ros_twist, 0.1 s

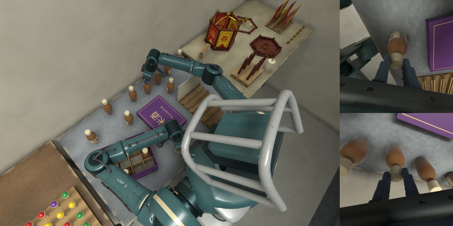R 650 -191 127, 21 12 -97, -50 87 0, 26. L 240 -50 127, -12 -21 -97, 87 -50 0, 26. Base. Camera 89 227 1008, 31 -36 -88, -71 -71 4

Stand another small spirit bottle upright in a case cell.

right_twist: {linear: {x: 0.000, y: 0.000, z: 0.090}, angular: {x: 0.00, y: 0.00, z: 0.00}}
right_gripper: {position: 0.000}
left_twist: {linear: {x: 0.000, y: 0.001, z: 0.080}, angular: {x: 0.00, y: 0.00, z: 0.00}}
left_gripper: {position: 0.001}
cmd_vel: {linear: {x: 0.000, y: 0.000}, angular: {z: 0.00}}
